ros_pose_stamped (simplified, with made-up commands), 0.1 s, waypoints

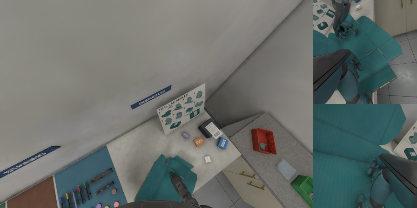R 30 -126 4, 1 0 -100, 87 50 1, 35, tips 15 12 111, 15 82 112, 6 44 74, -10 40 66. L -200 14 41, -14 9 -99, -84 52 17, 37, tips 15 -12 111, 15 -82 113, 6 -44 74, -10 -40 66. Base. Head 0 66. Camera 219 0 930, 41 0 -91, 0 -100 0
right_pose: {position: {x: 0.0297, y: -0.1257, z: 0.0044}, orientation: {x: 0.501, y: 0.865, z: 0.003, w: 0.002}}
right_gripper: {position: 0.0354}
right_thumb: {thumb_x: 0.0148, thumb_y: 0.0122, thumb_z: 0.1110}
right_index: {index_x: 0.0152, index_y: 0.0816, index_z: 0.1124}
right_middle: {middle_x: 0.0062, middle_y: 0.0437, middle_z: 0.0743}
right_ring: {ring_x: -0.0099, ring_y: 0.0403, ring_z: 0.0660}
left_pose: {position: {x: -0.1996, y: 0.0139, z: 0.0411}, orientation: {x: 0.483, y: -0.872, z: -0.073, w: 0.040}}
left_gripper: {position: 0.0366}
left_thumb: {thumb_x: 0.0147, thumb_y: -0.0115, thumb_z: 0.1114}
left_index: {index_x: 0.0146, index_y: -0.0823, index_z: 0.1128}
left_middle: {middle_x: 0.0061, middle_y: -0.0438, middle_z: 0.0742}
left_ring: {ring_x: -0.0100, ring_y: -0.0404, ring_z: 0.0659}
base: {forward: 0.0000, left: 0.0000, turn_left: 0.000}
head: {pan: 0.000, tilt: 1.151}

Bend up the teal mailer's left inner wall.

right_pose: {position: {x: 0.0275, y: -0.1273, z: -0.0038}, orientation: {x: 0.501, y: 0.865, z: 0.001, w: -0.003}}
right_gripper: {position: 0.0378}
right_thumb: {thumb_x: 0.0173, thumb_y: 0.0112, thumb_z: 0.1120}
right_index: {index_x: 0.0151, index_y: 0.0848, index_z: 0.1148}
right_middle: {middle_x: 0.0062, middle_y: 0.0437, middle_z: 0.0751}
right_ring: {ring_x: -0.0099, ring_y: 0.0403, ring_z: 0.0668}
left_pose: {position: {x: -0.1596, y: -0.0061, z: 0.0511}, orientation: {x: 0.485, y: -0.872, z: -0.056, w: 0.030}}
left_gripper: {position: 0.0216}
left_thumb: {thumb_x: 0.0139, thumb_y: -0.0164, thumb_z: 0.1102}
left_index: {index_x: 0.0146, index_y: -0.0822, index_z: 0.1128}
left_middle: {middle_x: 0.0061, middle_y: -0.0432, middle_z: 0.0746}
left_ring: {ring_x: -0.0106, ring_y: -0.0403, ring_z: 0.0659}
base: {forward: 0.0002, left: -0.0004, turn_left: 0.000}
head: {pan: 0.004, tilt: 1.152}
